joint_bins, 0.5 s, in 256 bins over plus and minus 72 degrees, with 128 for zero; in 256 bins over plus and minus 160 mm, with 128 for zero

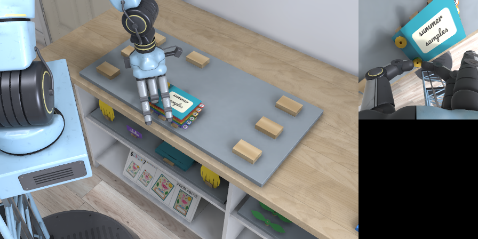R joints -78 35 -50 143 67 25 66, 401 203 71, 6 -3 -100, -11 -99 3, 16, tips 0 -22 158, 30 114 166, 0 17 160, -30 108 170. Torso joints 511. Camera 183 -741 973, 21 66 -72, 95 -31 0

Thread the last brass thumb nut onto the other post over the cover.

119 138 114 127 137 142 205 2 128 126 129 128 128 128 128 130 129 128 127 130 127
